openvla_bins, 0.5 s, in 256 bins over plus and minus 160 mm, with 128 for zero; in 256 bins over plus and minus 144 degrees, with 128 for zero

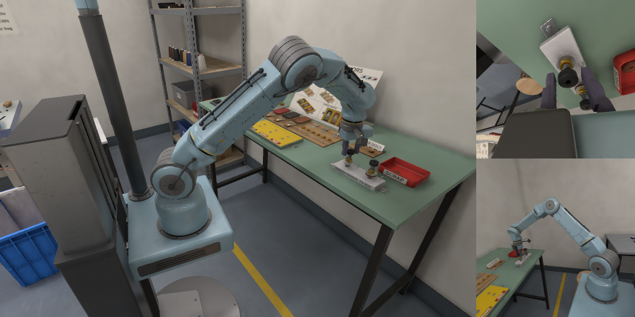R 377 -24 894, 3 86 51, 97 -14 18, 36. Base. Camera 1386, -3 -86 -52

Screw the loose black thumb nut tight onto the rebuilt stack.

133 129 127 128 117 122 61 128 128 128
